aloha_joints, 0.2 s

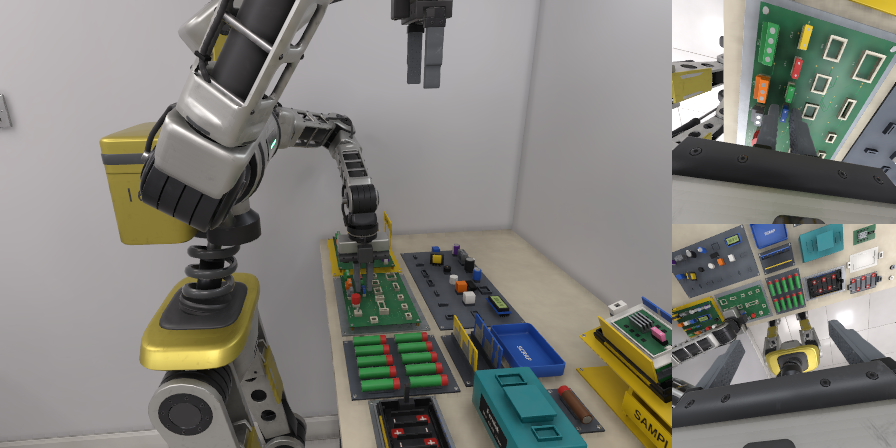R joints 148 16 -107 85 -35 98 -115, 339 -37 497, 0 0 -100, 0 -100 0, 110. L joints 74 56 -112 132 -122 71 -3, 273 191 36, 1 0 -100, 100 6 1, 15. Torso joints 473. Base. Camera 197 -693 523, 2 94 -35, 100 -3 -3
[1.295, 0.976, -1.953, 2.312, -2.130, 1.246, -0.054, 0.14, 2.590, 0.284, -1.859, 1.488, -0.615, 1.716, -2.012, 1.00, 0.473, 0.000, 0.000, 0.000]

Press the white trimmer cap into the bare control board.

[1.334, 0.990, -1.924, 2.321, -2.067, 1.273, -0.075, 0.14, 2.589, 0.284, -1.860, 1.487, -0.615, 1.716, -2.013, 1.00, 0.473, 0.000, 0.000, 0.000]
